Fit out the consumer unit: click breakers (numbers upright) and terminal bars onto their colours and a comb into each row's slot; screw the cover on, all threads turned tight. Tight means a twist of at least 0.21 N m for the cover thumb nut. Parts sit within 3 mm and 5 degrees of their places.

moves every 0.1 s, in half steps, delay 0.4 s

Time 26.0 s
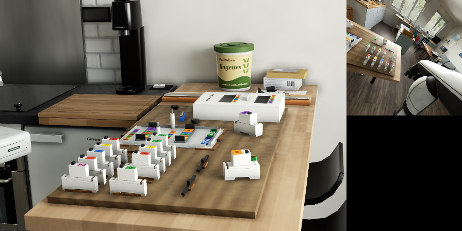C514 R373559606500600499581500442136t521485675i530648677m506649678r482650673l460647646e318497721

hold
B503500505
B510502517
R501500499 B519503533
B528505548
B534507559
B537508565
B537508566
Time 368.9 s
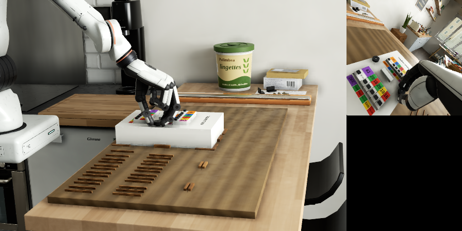C514 R483607669499600501600501503018t520547677i534587679m509585678r486559580l469559573e371484687

R497498503499520499500
R500498503499520501500
R500498503499522501500
R498498504500524500500
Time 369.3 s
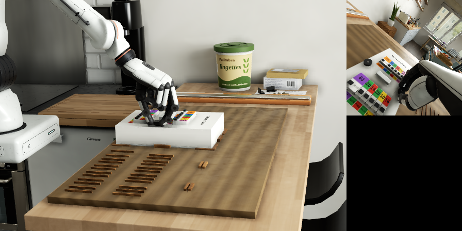C514 R483607669500600501598500481018t521547677i534587679m509585678r485560580l469560572e368484689

R497498503500526500500
R500498503500528500500
R500498503499532499500
R498498504497540500500
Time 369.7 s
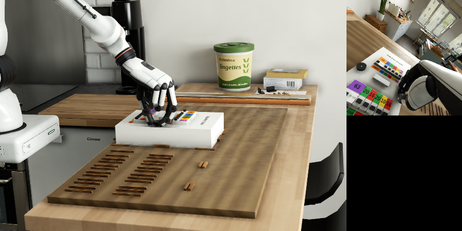C514 R483607669500600501594501465018t520547677i534587679m509585678r485560580l469560572e367484690

R500498503499546501500
R500498503499562501500
R501498504497580500500
R503498503497584500500i498488496r500501499
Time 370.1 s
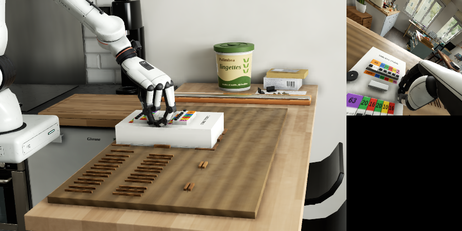C514 R483607669500600501582500442018t521548677i534587679m509586678r485560580l469560572e369484691

R503498503499584501500
R503498503499580501500
R503498503499576501500
R503498500500576500500
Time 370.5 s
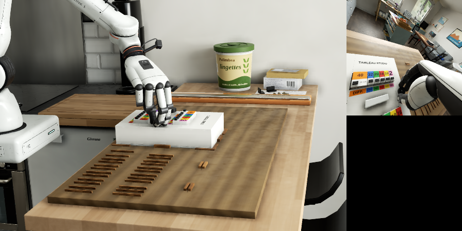C514 R483607669500600501547500411018t521548677i534587679m509585678r485560580l469560572e375485692

R503498500500580500500
R503498500499582501500
R504498499501588501500
R503498497501596501500
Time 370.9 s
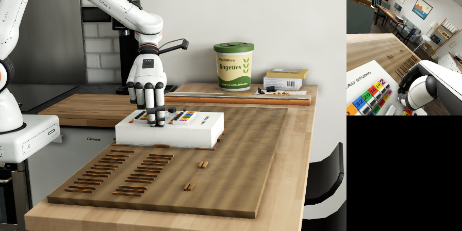C514 R483607670501600500488500401017t521547677i534587679m509585678r486561579l469560572e391490695

R502498496500604500500
R502498496500610500500t505516495
R502498496501614499500
R499498496501612499500
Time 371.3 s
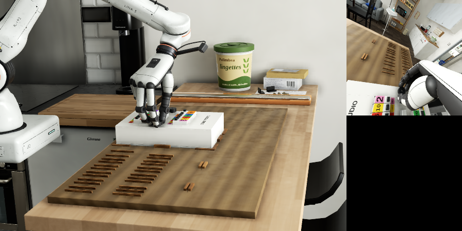C514 R484607670500600500423500436018t521547677i534587679m509585678r486561579l469560572e411502694

R497498494501612499500
R497498494501602499500
R497498494503586497500t504514496i498489497m500495498
R496496496503556497500t502506498i499495498m500498499
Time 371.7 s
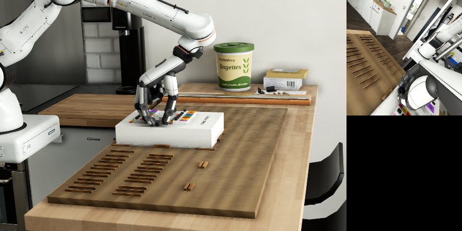C514 R485607670500600499400500505017t521548677i534587679m509585677r486561579l469560572e420509687

R496496496503528497500t500499500i500501500m500501500
R497498497501510499500
Rt501499500i500502500m500502500
R496498498t501498500i500502500m500502500
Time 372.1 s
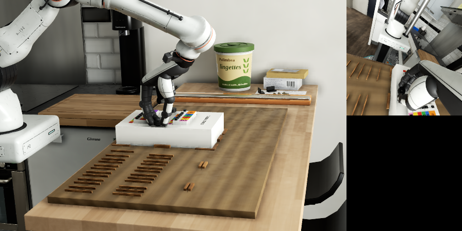C514 R485607670499600499427500568018t521547677i534587679m509585677r486561579l469560572e419510677

Rt501496500i500504500m500504500
Rt500492500i499507500m500509500r500498506l501498505
Ri499505500m500507500r500498505l500498504
R499498501500496500500t500496500m500504500r500497510l501497508
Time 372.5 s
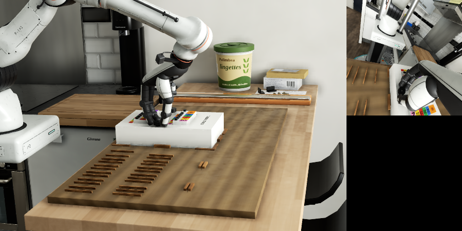C514 R485607669500600500432500574023t521545677i535589679m509588678r486561579l469560572e418509675

R499498501500470500500l500499505
R499496501500440500500i500500499r500500505l500501504
R499498501500416500500r500500503l501500502
R497498503500398500500r500500503l501500502
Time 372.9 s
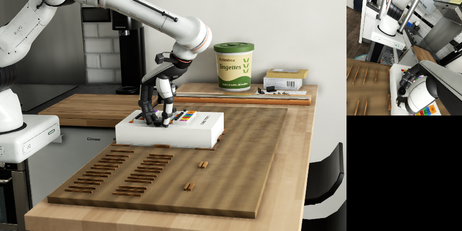C514 R485607669500600500432500573037t521538677i534595679m509596678r486559584l469558576e418509675

R498498504499392501500
R497498503497390503500r500500502l500499502
R497498503497388503500
R496496501497390500500
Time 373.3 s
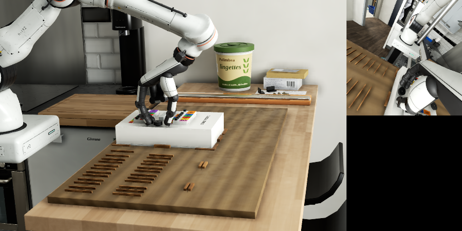C514 R485607670501600501402501521037t521537677i534595678m509596678r486557592l469557582e420510682

R497496500497390500500l501499501
R497496500497392500500
R497496500497396500500l501500501
R494496500500402500500
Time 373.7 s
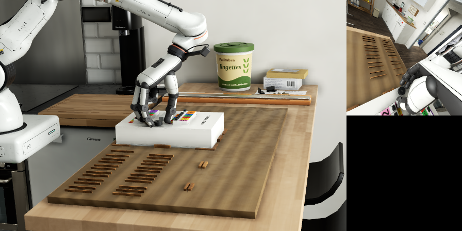C514 R484607670500600501413501450037t521537677i534595678m509596678r486557593l469556584e416505691

R494496500500406500500
R496496498499406499500
R496496498500408497500
R494496497500408497500
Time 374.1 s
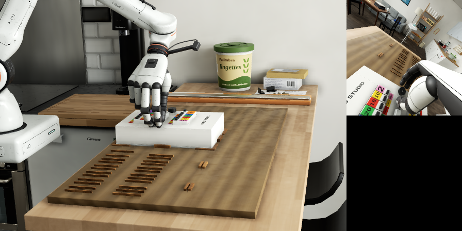C514 R484607670500600501476501403037t521537677i534595678m509596678r486557594l470555585e399494696

R493496498500414497500
R494496500501422499500
R497496500501436499500
R499496496502448496500
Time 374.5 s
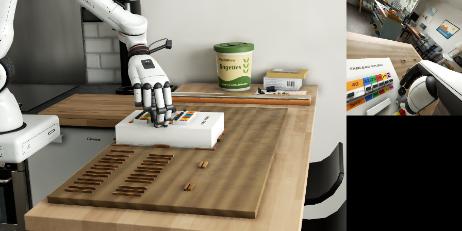C514 R483607669499600500545501411037t521537677i534595678m509596678r486557594l470555585e381486693

R497498497502460496500
R497496497501470499500
R500498497501474499500
R500496497501476499500
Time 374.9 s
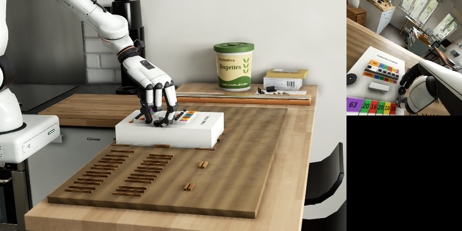C514 R483607669498600500585501448037t521538677i534595678m509596678r486557594l470555585e369484691

R499498499500478500500
R499498499500480500500
R499500499501480499500
R499498499501478499500
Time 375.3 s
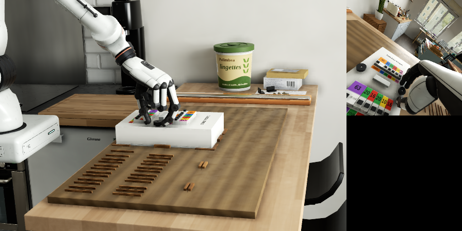C514 R483607669499600500595501470037t521538677i534595678m509596678r486557594l470555585e367484690

R499498499500476500500
R499498499500474500500
R499498499501472499500
R499498499501466499500
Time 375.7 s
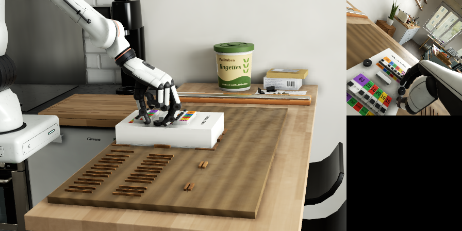C514 R483607669499600500599501485037t521538677i534595678m509596678r486557594l470555585e368484689

R499500499500458500500
R501500499500452500500
R501498499501440501500
R500498497501428501500
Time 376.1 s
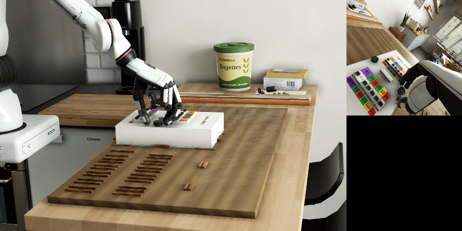C514 R483606669500600500600500506037t521538677i534595678m509596678r486557594l470555585e369484688

R497502497501420501500
R499502499503410503500
R500500497503398503500
R500502497503394503500
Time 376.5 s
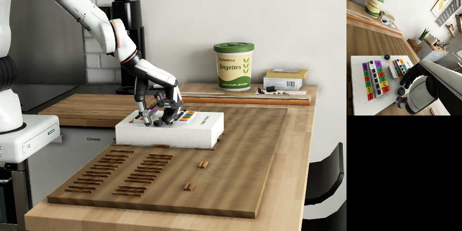C514 R484606669500600499589500546037t521538677i534595678m509595678r486557594l470555585e376485684

R499504499501396504500t500504500i500498500m500497500
R497504500500410506500t500506500i500496500m500496500
R497504500500432506500m500495500
R497502500498462504500t500505500i500496500m500495500
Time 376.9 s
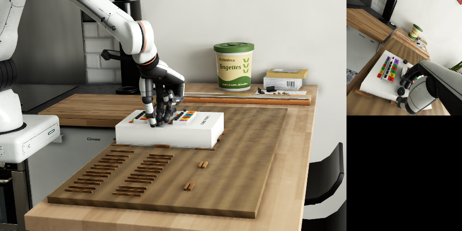C514 R484606669502600499536500593037t521538677i534595678m509595678r486557594l470555585e392492676

Rt500505500i500496500m500495500
R496500498500498503500i500496500m500495500
Rt500501500i500496500m500495500
Rt500499499i500501500m500499500
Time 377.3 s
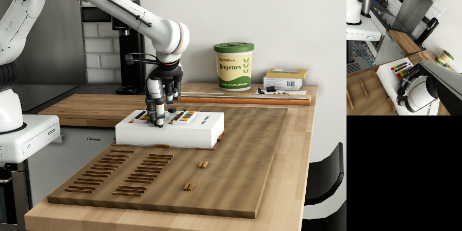C514 R485606669501600500476500597026t521544677i534591678m509590678r486557594l470555585e409502672

Rt501506498i499498499m500498499r500500499l500500499
Rt501513497i499496499m500496498r500500496l500500496
R499498499500520500500t501513497i499495499l501500496
R497498500500548500500t501515496i499493498m500494497r500500496l501501496
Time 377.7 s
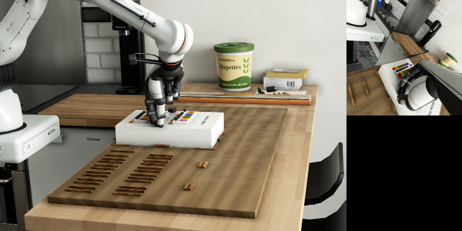C514 R485607669500600500475500597021t521545677i534588678m509586678r486557594l470555585e409503672

R494498500499574499500t502516495i499492497m500492496r500500496l501501496
R494498500499596499500t502519494i499491497m499491496r500500496
R494496500500608497500t502521493i498490497m499491496r500501496l500501497
R494496500499604496500t503522493m499490496r500501496l500501497
R496496501499596496500r500501496l500501497
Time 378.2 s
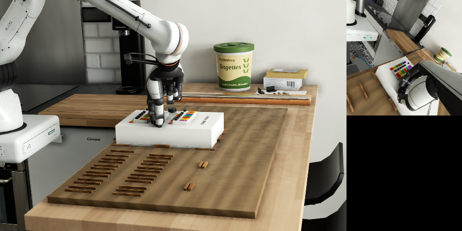C514 R485607669499600500492500600018t521548676i534588678m509586678r486557590l470556581e406501672

R496496501497588497500r499501496l500501497
R496496501497580497500
R497496503496566496500t502521493r499502498l500501498
R497496503496556496500
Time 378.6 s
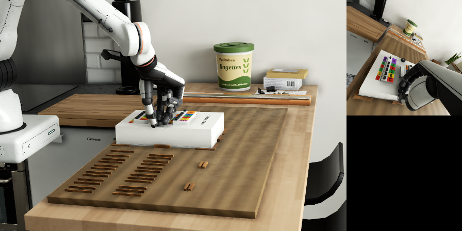C514 R484607668498600501563501578017t521549676i534588677m508585677r486558585l470557577e389490677

R499496501497546497500
R499496501497538500500i498489497r500502498
R499496501497532500500
R499498501499528499500
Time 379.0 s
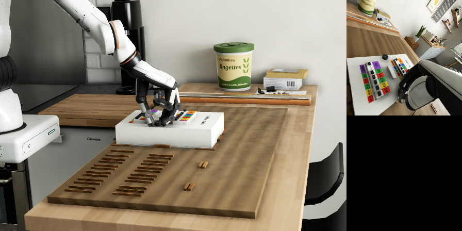C514 R483607669499600501596501528016t521549676i533588678m508585677r486559581l469559573e375485685

R497498500499524499500
R497496500499522499500
R497498500500520500500
R500498500500520500500
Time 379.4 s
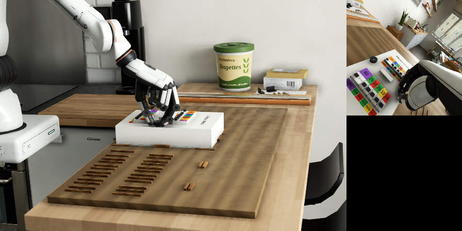C514 R483607669499600501600501494016t521549676i533588678m508585677r486561579l469559572e369484689

R500496500499522501500
R497496500499524501500
R497498500500524500500
R497498500500526500500
